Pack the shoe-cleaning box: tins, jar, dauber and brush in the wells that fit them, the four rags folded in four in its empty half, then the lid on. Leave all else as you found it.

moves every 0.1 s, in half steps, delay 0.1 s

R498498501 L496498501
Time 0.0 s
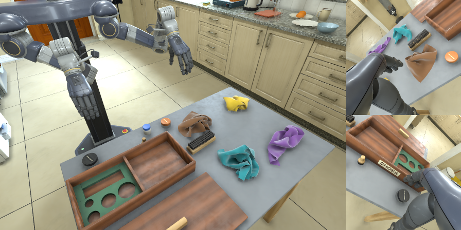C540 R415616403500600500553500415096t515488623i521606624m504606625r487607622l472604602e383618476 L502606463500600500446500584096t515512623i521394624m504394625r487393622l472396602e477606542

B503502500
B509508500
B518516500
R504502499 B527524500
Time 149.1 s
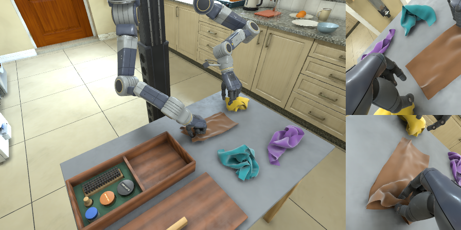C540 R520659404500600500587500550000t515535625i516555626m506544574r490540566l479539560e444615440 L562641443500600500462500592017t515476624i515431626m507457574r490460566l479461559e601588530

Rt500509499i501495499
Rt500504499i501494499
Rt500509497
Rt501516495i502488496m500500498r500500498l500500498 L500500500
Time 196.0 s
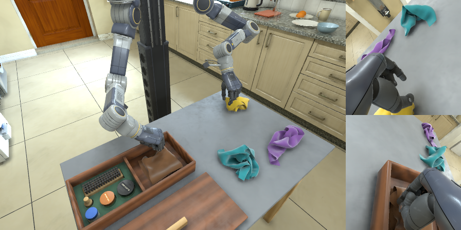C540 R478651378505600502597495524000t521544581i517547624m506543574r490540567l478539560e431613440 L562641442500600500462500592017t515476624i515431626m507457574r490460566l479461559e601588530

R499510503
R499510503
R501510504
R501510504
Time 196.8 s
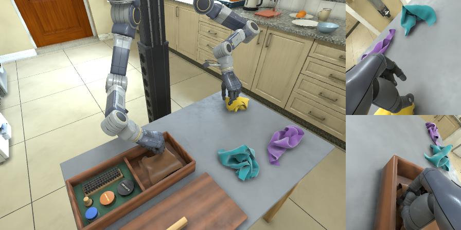C540 R478656378505600502597495525000t521544581i517547624m506543574r490540567l478539560e432614440 L562641442500600500462500592017t515476624i515431626m507457574r490460566l479461559e601588530

hold
hold
R499502503
R499504503
hold
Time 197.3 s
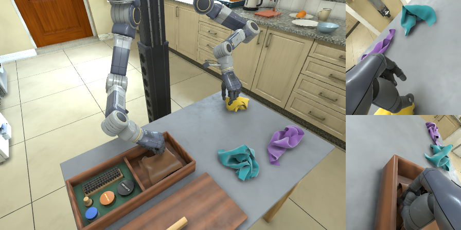C540 R478657378505600502597495525000t521544581i517547624m506543574r490540567l478539560e432614440 L562641443500600500462500592017t515476624i515431626m507457574r490460566l479461559e601588530

hold
hold
R504498505
R509498508
R510498509
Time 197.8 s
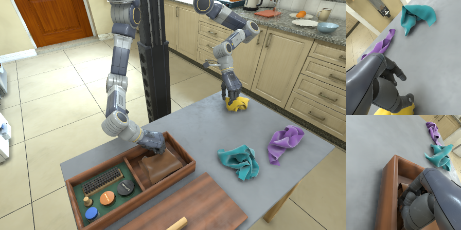C540 R479657379505600502597495525000t521544581i517547624m506543574r490540567l478539560e432614441 L562641442500600500462500592017t515476624i515431626m507457574r490460566l479461559e601588530

R510498509
R510500509
R508500510
R508498510
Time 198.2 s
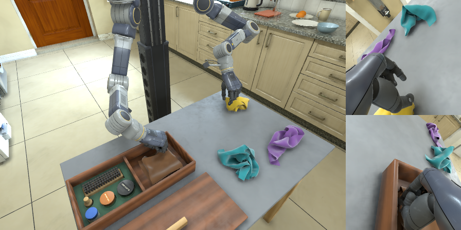C540 R481657381505600502597495525000t521544581i517547624m506543574r490540567l478539560e433615442 L562641443500600500462500592017t515476624i515431626m507457574r490460566l479461559e601588530

R509498508
R509500508
R508500510
R508498510
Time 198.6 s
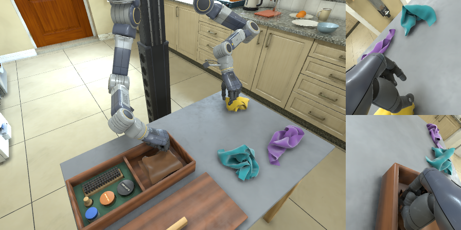C540 R483657382505600502597495525000t521544581i517547624m506543574r490540567l478539560e434615443 L562641443500600500462500592017t515476624i515431626m507457574r490460566l479461559e601588530

R510498509
R510498509
R509498508
R506490506
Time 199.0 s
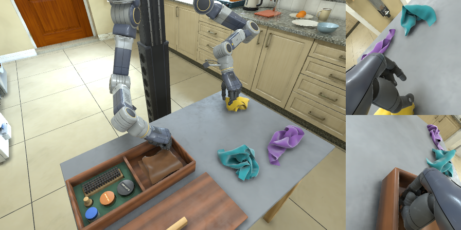C540 R485657384505600502597495525000t521544581i517547624m506543574r490540567l478539560e434616444 L562641443500600500462500592017t515476624i515431626m507457574r490460566l479461559e601588530

R504482505
R501480504
R501480502500502500500
R501478496501514502500
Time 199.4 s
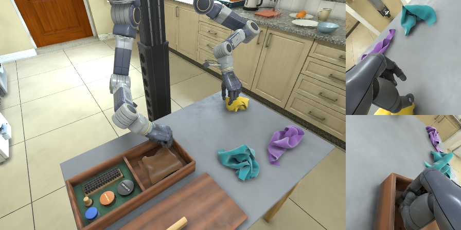C540 R486654385505600502597495524000t521544581i517547624m506543574r490540567l478539560e434616444 L562641443500600500462500592017t515476624i515431626m507457574r490460566l479461559e601588530

R499476492499526504500
R499476490500530506500
R498476488500532506500e495500504
R498476488500532506500
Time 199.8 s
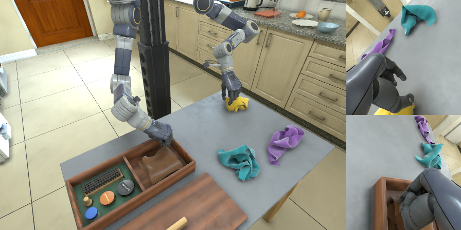C540 R486649382502600501600498506000t521544581i517547624m506543574r490540567l478539560e435617446 L562641443500600500462500592017t515476624i515431626m507457574r490460566l479461559e601588530

R498476488500532506500
R500476487502532506500
R501476489502530506500
R500476487500530506500
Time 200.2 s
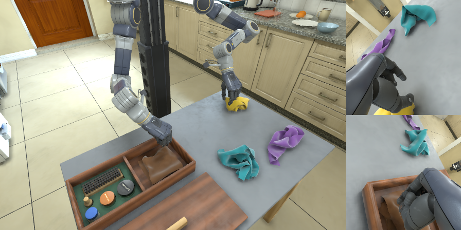C540 R485643379497600503597504478000t521544581i517547624m506543574r490540567l478539560e435617447 L562641443500600500462500592017t515476624i515431626m507457574r490460566l479461559e601588530

R498476488500532506500
R498474488499532504500
R499476490499528504500
R498486494499516504500
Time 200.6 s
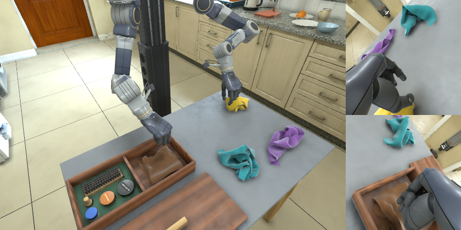C540 R485638376493600504589508456000t521544581i517547624m506543574r490540567l478539560e436617446 L562641443500600500462500592017t515476624i515431626m507457574r490460566l479461559e601588530

hold
hold
R488508496499486498500
R478518491498472494500
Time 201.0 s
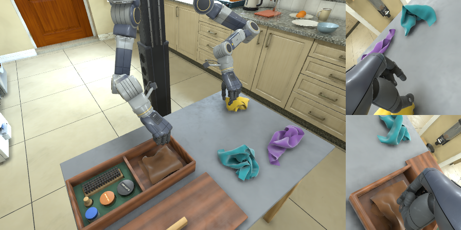C540 R484638375493600503590508458000t521544581i517547624m506543574r490540567l478539560e435617445 L562641443500600500462500592017t515476624i515431626m507457574r490460566l479461559e601588530

R473522488498466494500
R473520488498466494500
R471520489500466494500
R473520488500466494500
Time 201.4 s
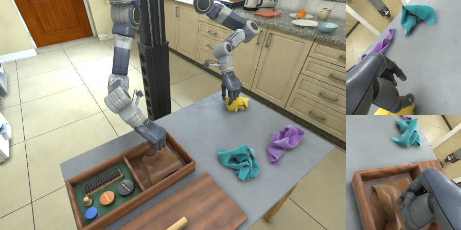C540 R479642372496600501598504479000t521544581i517547624m506543574r490540567l478539560e433615443 L562641442500600500462500592017t515476624i515431626m507457574r490460566l479461559e601588530

R475520489498466494500
R478520491498470494500
R485518494499482496500
R491518499
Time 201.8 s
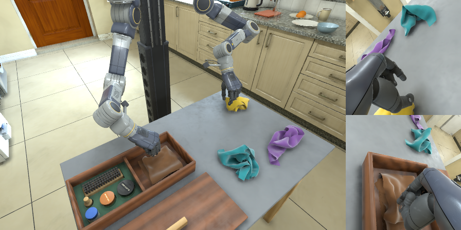C540 R474647370500600500600500503000t521544581i517547624m506543574r490540567l478539560e431612438 L562641442500600500462500592017t515476624i515431626m507457574r490460566l479461559e601588530

R496518501
R497518505
R499516504
R499516503
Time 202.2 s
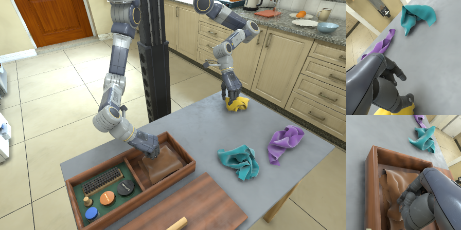C540 R473652370500600500600499504000t521544581i517547624m506543574r490540567l478539560e431612438 L562641443500600500462500592017t515476624i515431626m507457574r490460566l479461559e601588530

R499514503
R499510504
R497508505
R497508505
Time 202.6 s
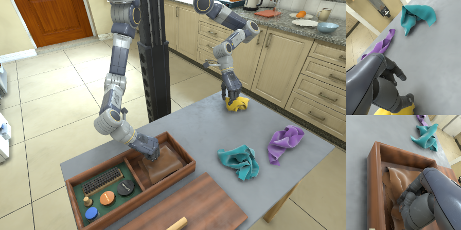C540 R473655370500600500600500504000t521544581i517547624m506543574r490540567l478539560e431613439 L562641442500600500462500592017t515476624i515431626m507457574r490460566l479461559e601588530

R497508505
R497506505
R496504508
R494502508
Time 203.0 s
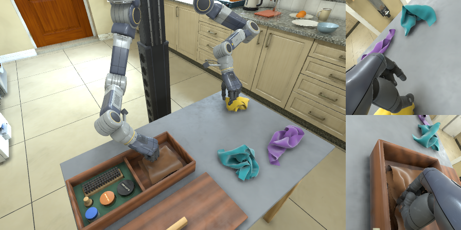C540 R473657371500600500600500504000t521544581i517547624m506543574r490540567l478539560e431613440 L562641442500600500462500592017t515476624i515431626m507457574r490460566l479461559e601588530

R495500510
R495498510
R495498510
R494496508
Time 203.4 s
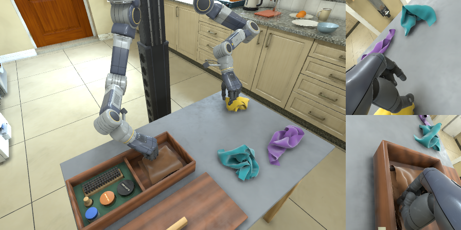C540 R471657373501600500600499503000t521544581i517547624m506543574r490540567l478539560e431614442 L562641443500600500462500592017t515476624i515431626m507457574r490460566l479461559e601588530

R496490508
R497486505
R501482502
R503476501501502502500
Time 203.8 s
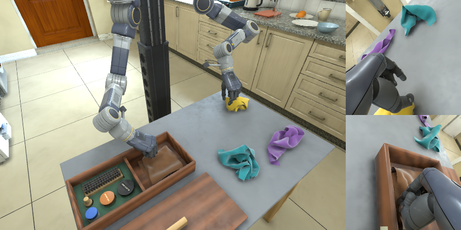C540 R471654373500600500600500503000t521544581i517547624m506543574r490540567l478539560e431614443 L562641443500600500462500592017t515476624i515431626m507457574r490460566l479461559e601588530

R507472502501514502500e494500502
R509468503501526504500
R514466504502532506500
R515466501500534506500
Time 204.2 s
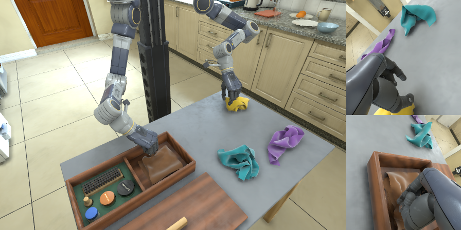C540 R473648374497600501599503486000t521544581i517547624m506543574r490540567l478539560e431615444 L562641443500600500462500592017t515476624i515431626m507457574r490460566l479461559e601588530

R515464501500534506500
R516464503502534506500
R516466503501534504500
R513468502499530504500
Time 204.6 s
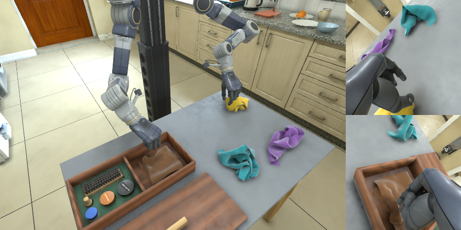C540 R476641374494600503593507464000t521544581i517547624m506543574r490540567l478539560e432616446 L562641443500600500462500592017t515476624i515431626m507457574r490460566l479461559e601588530

R507478502501518504500
hold
hold
hold
hold
